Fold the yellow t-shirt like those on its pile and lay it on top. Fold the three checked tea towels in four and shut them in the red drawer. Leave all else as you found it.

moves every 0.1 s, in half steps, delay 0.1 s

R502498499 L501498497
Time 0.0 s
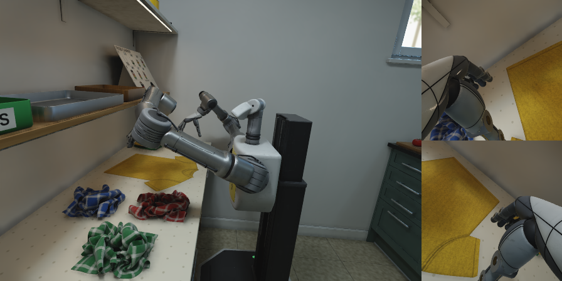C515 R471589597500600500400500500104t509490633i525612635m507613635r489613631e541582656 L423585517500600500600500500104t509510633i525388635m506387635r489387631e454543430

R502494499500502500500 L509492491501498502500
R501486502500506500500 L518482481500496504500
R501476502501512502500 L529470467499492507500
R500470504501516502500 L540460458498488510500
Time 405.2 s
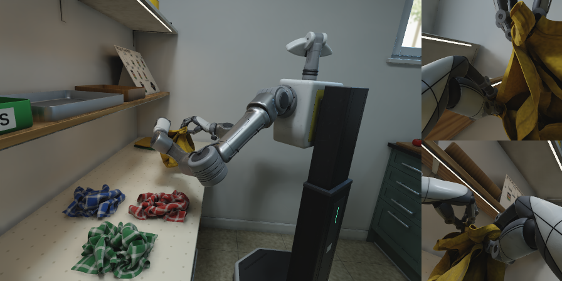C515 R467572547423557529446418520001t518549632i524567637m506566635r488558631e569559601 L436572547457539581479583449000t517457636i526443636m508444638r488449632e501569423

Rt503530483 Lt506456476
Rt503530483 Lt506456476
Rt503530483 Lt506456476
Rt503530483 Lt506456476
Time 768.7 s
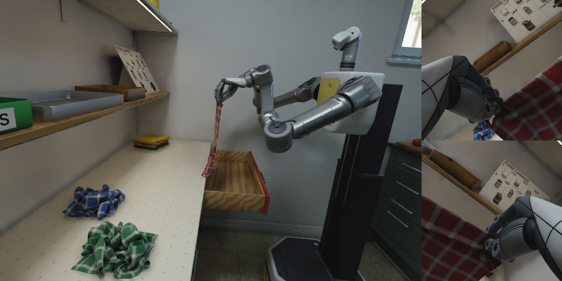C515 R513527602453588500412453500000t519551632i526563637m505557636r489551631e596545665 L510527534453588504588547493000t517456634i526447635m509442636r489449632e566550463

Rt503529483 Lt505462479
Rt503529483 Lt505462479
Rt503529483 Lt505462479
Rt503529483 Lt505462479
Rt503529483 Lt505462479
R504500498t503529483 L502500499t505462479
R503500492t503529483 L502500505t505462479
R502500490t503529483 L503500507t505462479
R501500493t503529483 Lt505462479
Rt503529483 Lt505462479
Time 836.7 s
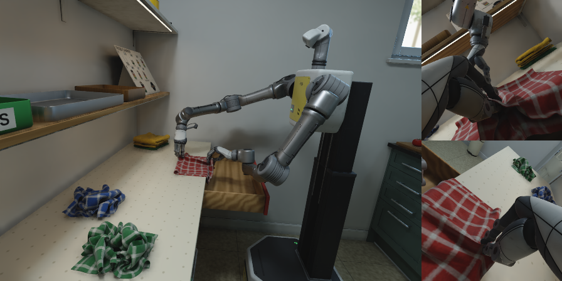C515 R462615574499600496500496400000t517543634i526554636m502552634r489550631e537541633 L504620574432571519568570480000t518454634i525445635m504449633r489449632e570590473

Rt505536481 Lt505464480
Rt505536481 Lt505464480r500499500
Rt505536481 Lt501479490i498506497m501498500r500494501
Rt505536481 L504500498t496515502i501478504m501473505r499465504
Rt505536481 L506500499t493544501i502458502m501455504r499452501
Rt505536481 L508502499t492549501i501455499m502456501r500463499
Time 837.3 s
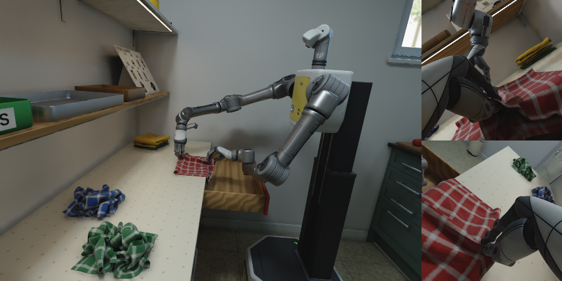C515 R462615574499600496500496400000t517543634i526554636m502552634r489550631e537541633 L504620574432571519568570480000t518453633i525439636m505442635r488438634e570590473

Rt505536481 L510502498501500502500t494536498i499471497m501475498
Rt505536481 L511502499t498514498i498489498m501487498r501490498
Rt505536481 L511502499
Rt505536481 L509502500
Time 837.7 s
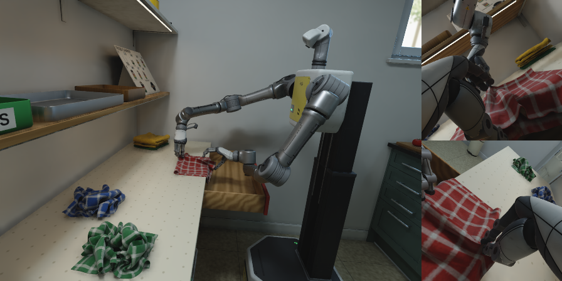C515 R462615574499600496500496400000t517543634i526554636m502552634r489550631e537541633 L506621574432571520568571481089t510502634i525395635m506399636r488400633e571590473

Rt505536481 L508502499501500502500
Rt505536481 L511502499
Rt505536481 L511502499
Rt505536481 L511502499
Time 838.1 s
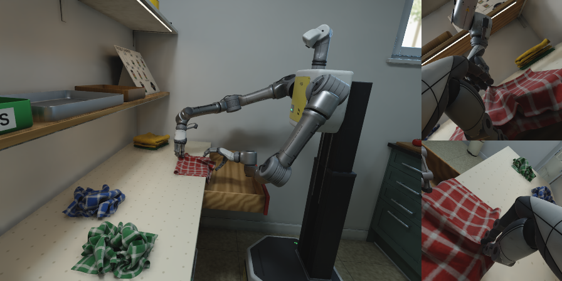C515 R462615574499600496500496400000t517543634i526554636m502552634r489550631e537541633 L507622574431570520567571481091t510503634i525395635m506395636r489395632e572591473

Rt505536481 L510504498
Rt505536481 L508504499501502502500
Rt505536481 L509502500
Rt505536481 L509502500
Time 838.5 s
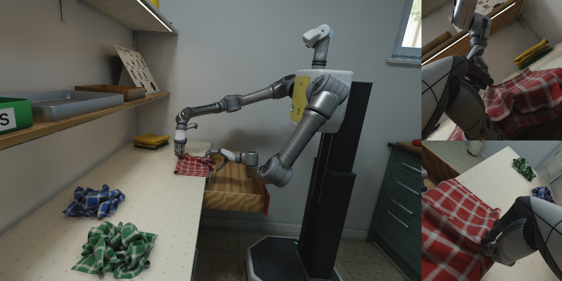C515 R462615574499600496500496400000t517543634i526554636m502552634r489550631e537541633 L509623574431570520567572481091t510503634i525395635m506395635r489395632e573591473

Rt505536481 L511502499501500502500
Rt505536481 L511502499
Rt505536481 L511502499501500502500
Rt505536481 L513502500
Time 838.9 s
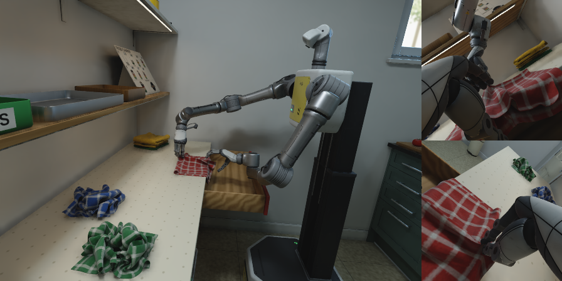C515 R462615574499600496500496400000t517543634i526554636m502552634r489550631e537541633 L511623574430569521566573481091t510503634i525395635m506395635r489395632e574592473

Rt505536481 L513502500501500502500
Rt505536481 L511502499
Rt505536481 L509504500499500503500
Rt505536481 L507504501
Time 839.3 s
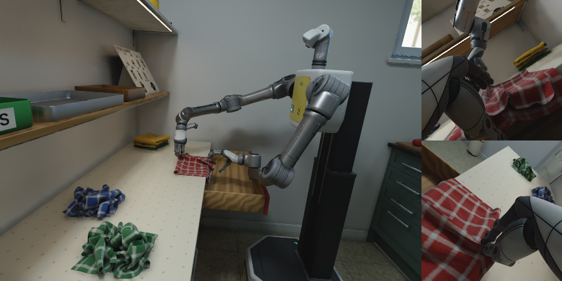C515 R462615574499600496500496400000t517543634i526554636m502552634r489550631e537541633 L513624575430568521565573481091t510503634i525395635m506395635r489395632e575593474

Rt505536481 L504502500501500502500
Rt505536481 L503502501502500504500
Rt505536481 L503504501
Rt505536481 L500506500501500502500
